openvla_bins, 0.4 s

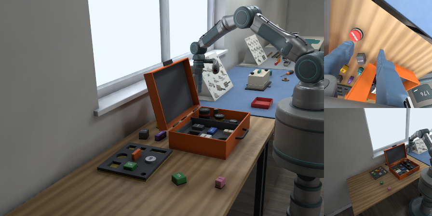R 217 -104 1939, 2 98 18, 96 4 -29, 59. Base. Camera 685, -3 -95 -32

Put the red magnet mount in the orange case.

78 163 147 113 118 133 168 128 128 128
